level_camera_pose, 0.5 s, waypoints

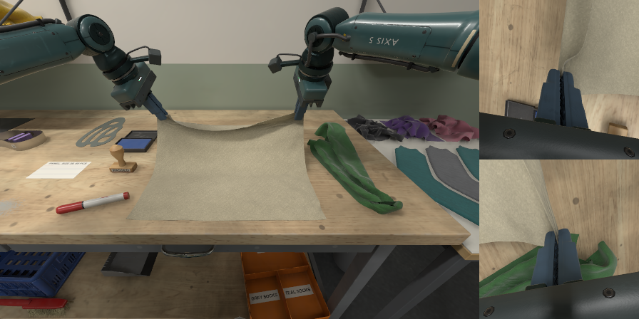R 162 200 513, 0 93 37, -1 -37 93, 2. L -213 198 509, 34 88 34, -9 39 -91, 2. Base. Head 0 34. Camera 985, 0 56 83, 100 0 0
R540550378500593537499463593002 L447550377534588534491539409002 B500500500 E500500

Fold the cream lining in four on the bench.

R541547370500592540499460592000 L445547369533587537491542410000
